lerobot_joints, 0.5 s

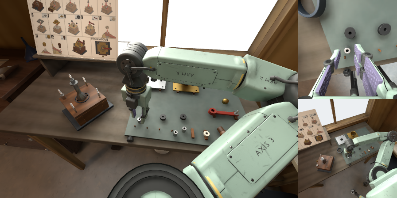R joints 56 107 -72 136 -65 90 97, 520 87 60, 0 0 -100, -24 -97 0, 32. Torso joints 618. Base. Camera 234 10 486, 66 9 -75, 13 -99 0
{"j1.pos": 56.5, "j2.pos": 106.8, "j3.pos": -71.7, "j4.pos": 136.3, "j5.pos": -65.1, "j6.pos": 89.8, "j7.pos": 96.5, "grip.pos": 27, "t1.pos": 618.5, "forward.pos": 0.0, "left.pos": 0.0, "turn_left.pos": 0.0}

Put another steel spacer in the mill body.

{"j1.pos": 56.3, "j2.pos": 105.8, "j3.pos": -75.1, "j4.pos": 137.6, "j5.pos": -68.2, "j6.pos": 88.0, "j7.pos": 97.0, "grip.pos": 27, "t1.pos": 618.5, "forward.pos": -0.1, "left.pos": 0.2, "turn_left.pos": 0.0}
